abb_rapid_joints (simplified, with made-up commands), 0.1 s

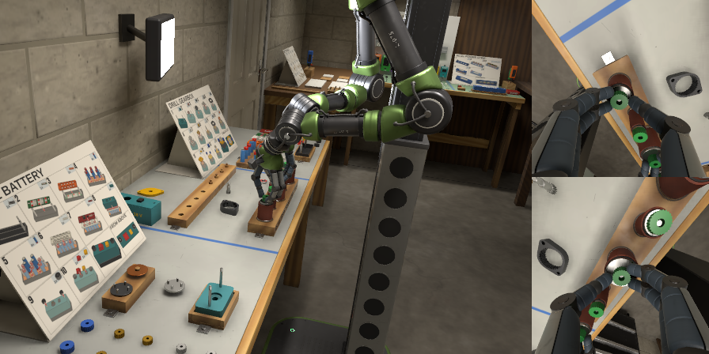R joints -60 -25 114 -18 -53 -152, 242 12 106, 0 0 -100, -79 -62 0, 20, tips 0 -20 145, 12 17 146, -12 17 146. L joints -8 -43 123 22 -44 146, 241 171 106, 0 0 -100, 86 -52 0, 20, tips 0 20 145, 12 -17 146, -12 -18 146. Torso joints 836. Base. Camera -20 1394 648, 20 -91 -36, -97 -24 8
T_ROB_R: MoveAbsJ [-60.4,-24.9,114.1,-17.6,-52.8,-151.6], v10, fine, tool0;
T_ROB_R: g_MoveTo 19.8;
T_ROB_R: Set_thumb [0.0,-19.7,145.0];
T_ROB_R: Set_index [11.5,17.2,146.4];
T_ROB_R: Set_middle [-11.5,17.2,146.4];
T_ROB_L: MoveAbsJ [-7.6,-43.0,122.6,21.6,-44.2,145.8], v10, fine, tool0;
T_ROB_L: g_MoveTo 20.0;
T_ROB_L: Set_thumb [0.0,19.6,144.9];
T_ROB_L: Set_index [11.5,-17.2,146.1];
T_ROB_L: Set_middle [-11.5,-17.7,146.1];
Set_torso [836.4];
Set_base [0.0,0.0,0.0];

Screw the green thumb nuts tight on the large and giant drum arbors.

T_ROB_R: MoveAbsJ [-60.3,-24.9,114.0,-17.5,-52.5,-151.6], v10, fine, tool0;
T_ROB_R: g_MoveTo 0.6;
T_ROB_R: Set_thumb [0.0,-7.1,140.2];
T_ROB_R: Set_index [11.5,7.2,142.4];
T_ROB_R: Set_middle [-11.5,7.8,142.7];
T_ROB_L: MoveAbsJ [-7.8,-43.0,122.6,21.3,-43.8,146.2], v20, fine, tool0;
T_ROB_L: g_MoveTo 0.8;
T_ROB_L: Set_thumb [0.0,8.7,140.6];
T_ROB_L: Set_index [11.5,-8.9,143.5];
T_ROB_L: Set_middle [-11.5,-9.4,143.5];
Set_base [0.1,-0.1,0.0];
